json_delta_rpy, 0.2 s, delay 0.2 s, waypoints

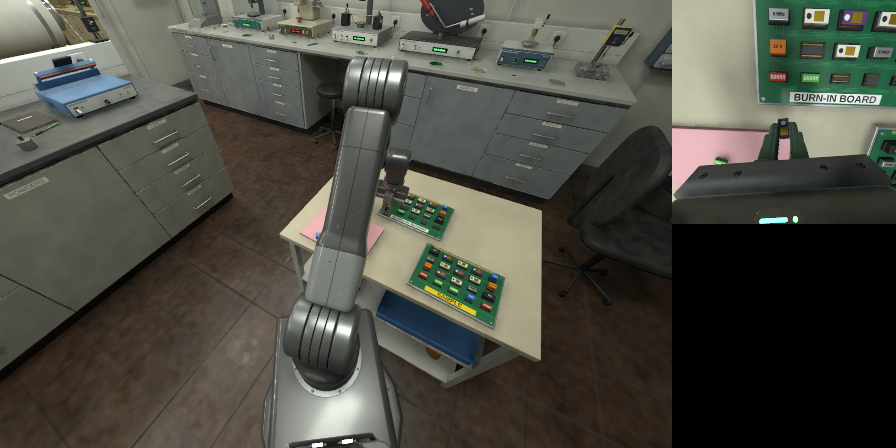R 548 -266 72, 0 0 -100, -51 -86 0, 14. Base. Camera -90 -8 737, 66 -6 -75, -9 -100 0

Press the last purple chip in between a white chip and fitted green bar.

{"arm": {"position": {"x": 29.1, "y": -52.0, "z": -0.2}, "rotation": {"roll": 0.0, "pitch": 0.1, "yaw": 41.5}, "grip": 0.00}, "base": {"forward": -0.1, "left": -0.1, "turn_left": 0.0}}
